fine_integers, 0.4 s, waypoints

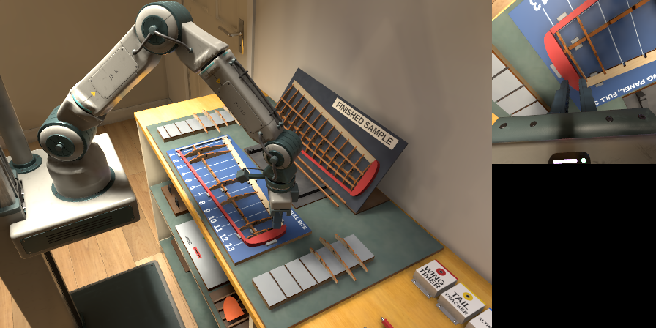R 464 -353 76, 1 0 -100, 43 90 0, 15. Base. Camera 65 -926 801, 37 69 -62, 89 -46 2
46359,-35323,7561,6925,30582,28,1466,0,0,0

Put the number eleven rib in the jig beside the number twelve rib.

49009,-42340,7600,15688,27143,-92,1466,-1,2,6
